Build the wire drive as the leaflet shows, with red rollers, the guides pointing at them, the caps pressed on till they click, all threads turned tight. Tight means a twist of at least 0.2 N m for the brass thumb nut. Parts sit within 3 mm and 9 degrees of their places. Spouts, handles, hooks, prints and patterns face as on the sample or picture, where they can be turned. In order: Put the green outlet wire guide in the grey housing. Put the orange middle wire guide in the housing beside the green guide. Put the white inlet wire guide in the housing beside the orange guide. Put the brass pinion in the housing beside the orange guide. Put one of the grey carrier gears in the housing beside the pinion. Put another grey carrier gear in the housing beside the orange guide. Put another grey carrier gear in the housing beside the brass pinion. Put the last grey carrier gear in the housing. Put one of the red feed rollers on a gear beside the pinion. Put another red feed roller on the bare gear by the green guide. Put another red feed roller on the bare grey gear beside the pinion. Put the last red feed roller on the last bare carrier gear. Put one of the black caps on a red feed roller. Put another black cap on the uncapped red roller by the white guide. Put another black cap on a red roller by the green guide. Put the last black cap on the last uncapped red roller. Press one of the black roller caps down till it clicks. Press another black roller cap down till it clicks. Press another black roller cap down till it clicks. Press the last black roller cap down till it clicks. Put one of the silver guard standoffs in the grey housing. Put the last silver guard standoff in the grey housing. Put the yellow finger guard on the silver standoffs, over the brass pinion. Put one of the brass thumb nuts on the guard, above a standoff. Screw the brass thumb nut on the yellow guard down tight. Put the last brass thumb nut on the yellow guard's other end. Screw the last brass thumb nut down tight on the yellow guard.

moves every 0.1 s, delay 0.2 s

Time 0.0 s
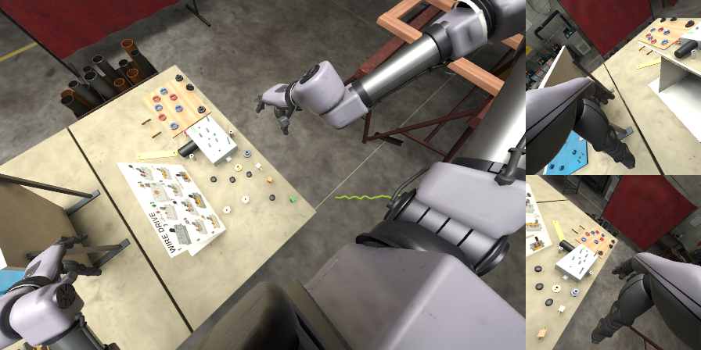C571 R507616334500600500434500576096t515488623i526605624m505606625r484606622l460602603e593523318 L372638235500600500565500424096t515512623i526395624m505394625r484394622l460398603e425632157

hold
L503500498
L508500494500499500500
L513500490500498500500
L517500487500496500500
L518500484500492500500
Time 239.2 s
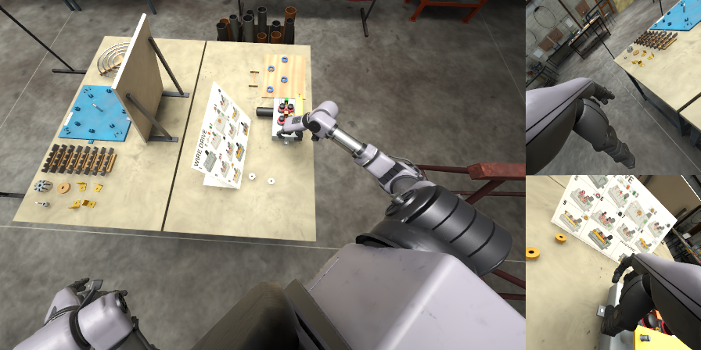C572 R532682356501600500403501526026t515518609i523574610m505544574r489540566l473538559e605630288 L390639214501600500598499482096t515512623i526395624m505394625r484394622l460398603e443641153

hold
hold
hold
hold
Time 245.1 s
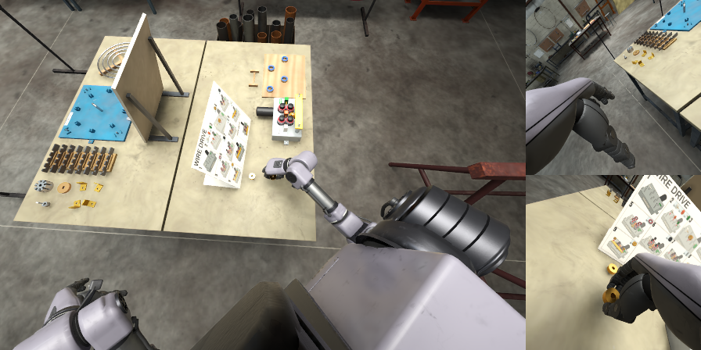C572 R512693315499600500403500523023t514527624i522564626m505565625r489540559l473538555e587648250 L388639213500600500598500482096t515512623i526395624m505394625r484394622l460398603e443641152

R523473545500499500500r500501498l500501498
R524477546500498500500l500501498
R525479547
R525482547500499500500
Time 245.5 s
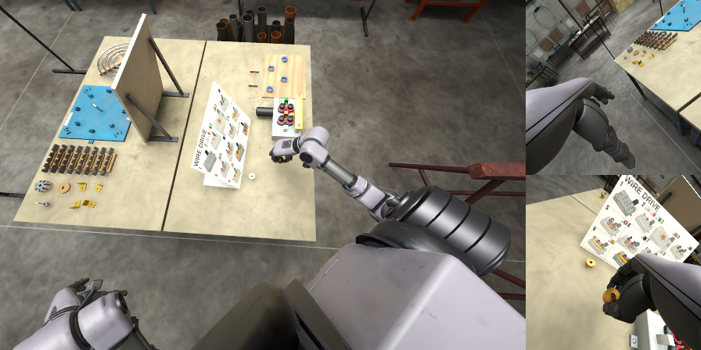C572 R521680332500600500402500521023t514527624i522564626m505565625r488542556l473539552e605635276 L388639213500600500598500482096t515512623i526395624m505394625r484394622l460398603e443641152

R525486547500499500500
R526488550500498500500
R526491550
R524496546500498500500
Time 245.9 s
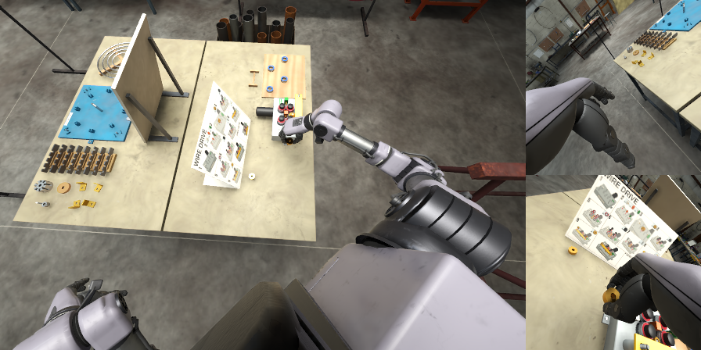C572 R532673352500600499402500519023t514527624i522564626m505565625r488542556l472540551e613618294 L388639213500600500598500482096t515512623i526395624m505394625r484394622l460398603e443641152

R522501541
R515507529
R509511517501499500500
R503509507t507535486r500501500l500501500
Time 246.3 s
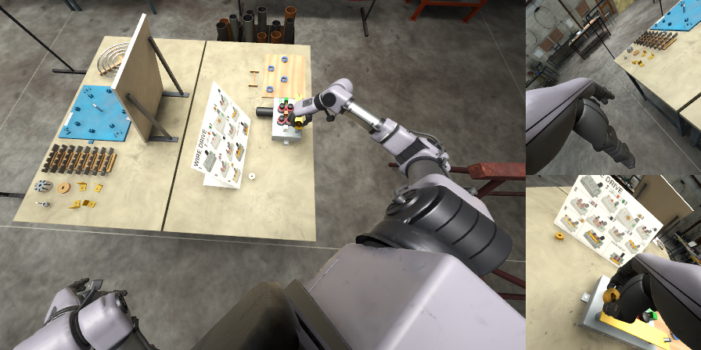C572 R542672371499600499401500517023t514527624i522564626m505565625r488542556l472540551e608616302 L388639213500600500598500482096t515512623i526395624m505394625r484394622l460398603e443641152

Rt506532488i499482493m500486494
R500500500t505525492i499485495m500489496r500501499
hold
hold
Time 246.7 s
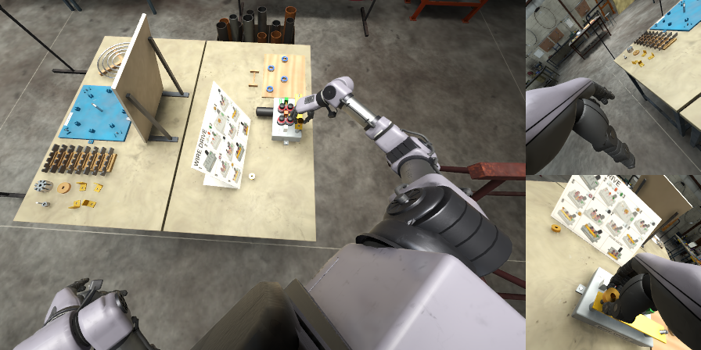C572 R543675374499600500401499516023t515527624i522564626m505565625r488543556l472540551e606617302 L388639213500600500598500482096t515512623i526395624m505394625r484394622l460398603e443641152

hold
R499502500
R499505500
R499506500
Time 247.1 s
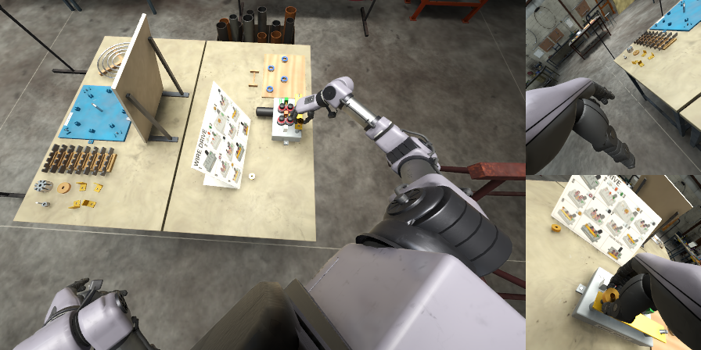C572 R543675373500600500401500516023t516526624i522564626m505565625r488543555l472541551e606618302 L388639213500600500598500482096t515512623i526395624m505394625r484394622l460398603e443641152

R499506500
R500506500
R500505500
R500503500
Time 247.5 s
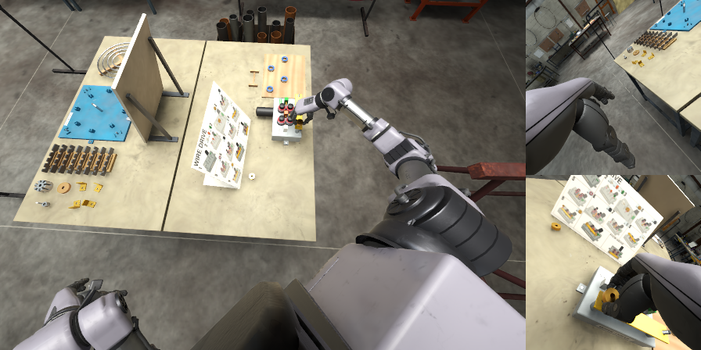C572 R543677373500600500401500516023t516526624i522564626m505564625r488543555l472541551e605619301 L388639213500600500598500482096t515512623i526395624m505394625r484394622l460398603e443641152

hold
hold
hold
R500502500
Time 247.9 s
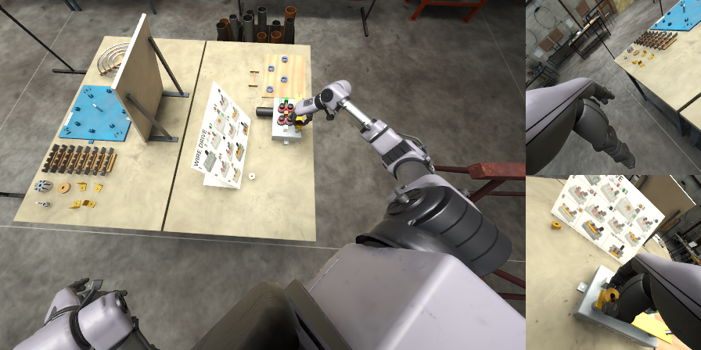C572 R543678373500600500401500516023t516526624i522564626m505565625r488543555l472541551e604620301 L388639213500600500598500482096t515512623i526395624m505394625r484394622l460398603e443641152

R500504500
R500504500
R500504500500503499500t502526492m500490496r500500501
R500504501499520499500t502529490i499484494m500489495
R500504501499537499500t503533487i499482493m500487494
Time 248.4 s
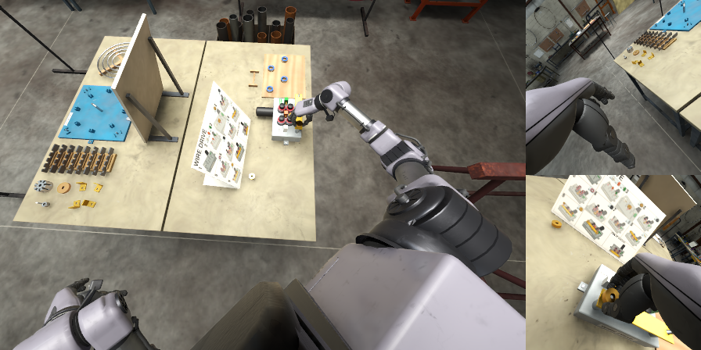C572 R543679374500600500401500516023t516526624i522564626m505564625r488543555l472541551e604621301 L388639213500600500598500482096t515512623i526395624m505394625r484394622l460398603e443641152

R500503501500546500500t503536485i498481492m500487494
R500503501501549500500
R500503501501549500500t504536486i498481493
R500502501501546500500
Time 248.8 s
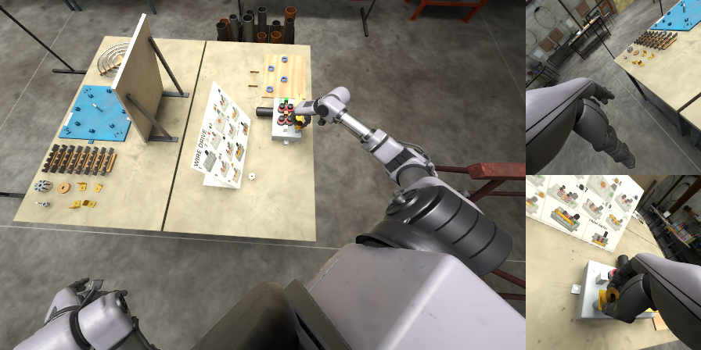C572 R543680374500600499422501563022t515526624i522563625m505564624r488543556l472541551e607626291 L388639213500600500598500482096t515512623i526395624m505394625r484394622l460398603e443641152

R500502501501530500500
hold
hold
hold
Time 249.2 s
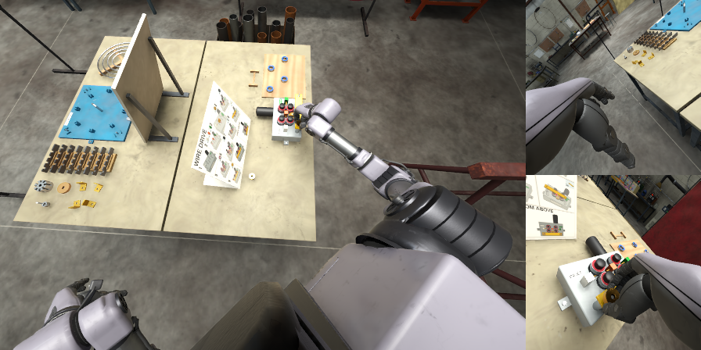C572 R543680374500600499464500593022t514526624i522562625m505564624r488543556l472541551e600634285 L388639213500600500598500482096t515512623i526395624m505394625r484394622l460398603e443641153

Rt504528490i499486495m500490496
Rt501510498i500495499m500496499
Rt500499500i500501500m500501500
hold
Ri500501500m500501500
Rt500501500i500501500m500501500
Rt500498500i500503500m500503500
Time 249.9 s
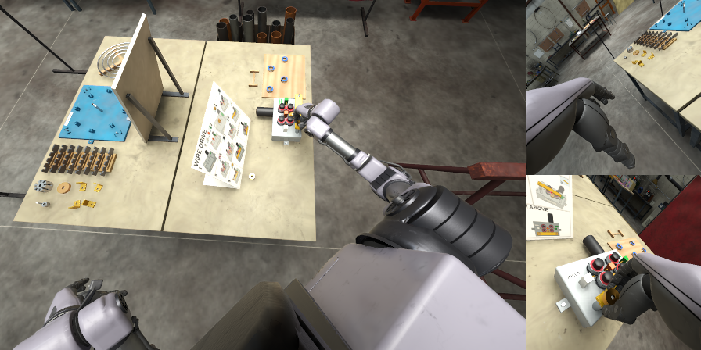C572 R543680374500600500464500593027t513523625i522564625m505565624r488543556l472541551e600634285 L388639213500600500598500482096t515512623i526395624m505394625r484394622l460398603e443641152

Rt501495500i501509500m500508501r500499503l500499502
Rt501493500i501511500m500510501r500498506l501498505
R500500500t501497500i501507500m500506501r500497507l501498506
Rm500502500r500498506l500498505
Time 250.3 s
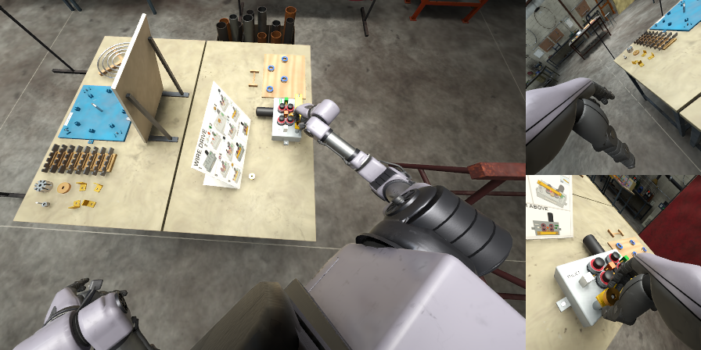C572 R543680374500600500464500593039t514518625i523572625m505573625r488542559l472539553e600634285 L388639213500600500598500482096t515512623i526395624m505394625r484394622l460398603e443641152

Rt501501500l500499503
Rr500500502l500500502
R500498503t500501500
R498497506r500500501l500500501
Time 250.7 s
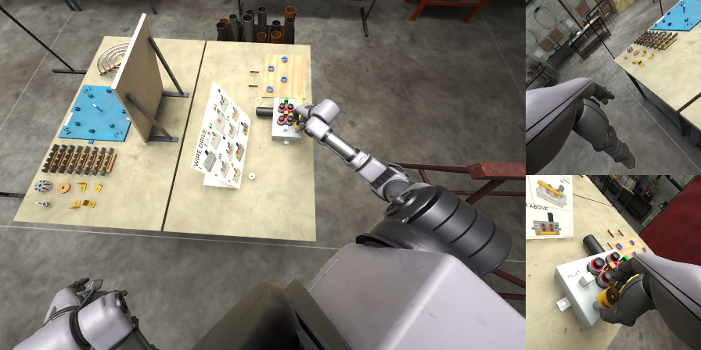C572 R543680374500600500464500593042t515518625i523575625m505575625r489540565l473538559e600634285 L388639213500600500598500482096t515512623i526395624m505394625r484394622l460398603e443641152

R490497507500498500500
R482499507500496500500
R479499512500495500500
R484499518501495500500t501507499
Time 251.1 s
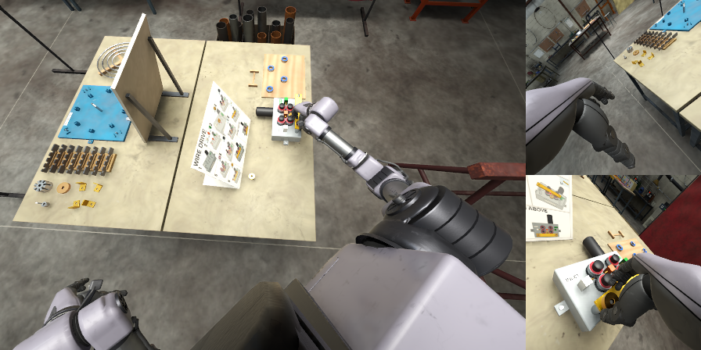C572 R539680376500600499461501592047t514513625i523575625m505575625r489540566l473538559e595636287 L388639213500600500598500482096t515512623i526395624m505394625r484394622l460398603e443641152

R496499523501495500500t500509499
R508500522500494500500t499508499
R519500513500494500500t497505499
R523500502500494500500t497501500
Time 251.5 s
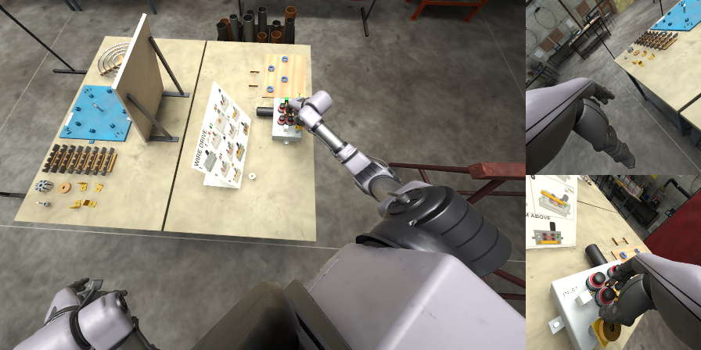C572 R536679384499600499455500589038t517521624i523575625m505575625r489540566l473538559e589635292 L388638213500600500598500482096t515512623i526395624m505394625r484394622l460398603e443641152

R520501489500495500500t498498500
R512501482500495500500t499496501
R502502478500495500500t500493501
R492502479500494500500t501493501
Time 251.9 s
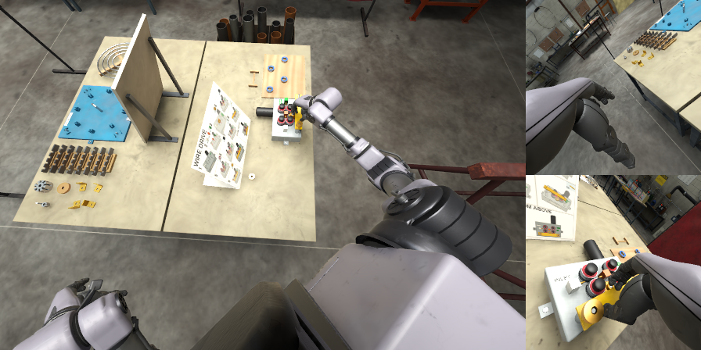C572 R544679382500600500448500585036t513524623i523575625m505575625r489540566l473538559e600630292 L388639213500600500598500482096t515512623i526395624m505394625r484394622l460398603e443641152

R482501484500494501500t504495501
R477501493500495501500t506499501
R478500505500495500500
R481499514500495500500t504506500
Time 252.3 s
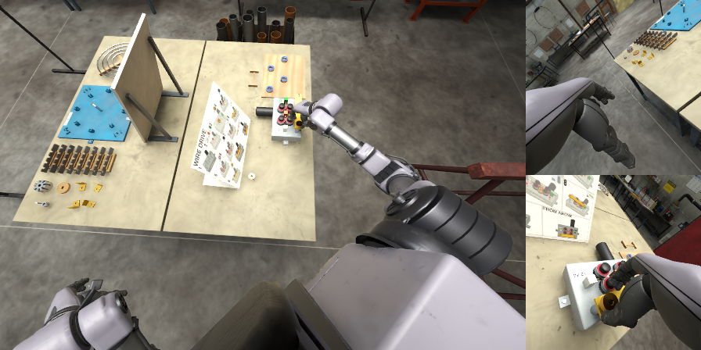C572 R539680375500600500441500581048t514512625i523575625m505575625r489540566l473538559e600632289 L388639213500600500598500482096t515512623i526395624m505394625r484394622l460398603e443641152

R490499521500495500500t501508499
R501499523501495500500t499509499
R514499518501494500500t496507499
R522500508500494500500t495502500
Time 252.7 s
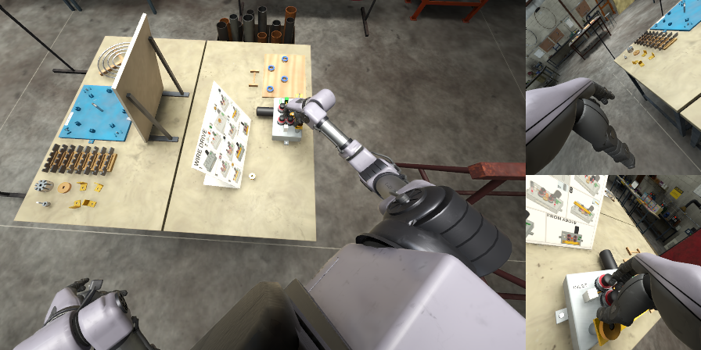C572 R534680382500600499435500576040t520520624i523575625m505575625r489540566l473538559e591633294 L388638213500600500598500482096t515512623i526395624m505394625r484394622l460398603e443641153

R522501495500495500500t495499500
R517502485500495500500t496496501
R507502478500495500500t498494501
R497502477500494500500t501492501
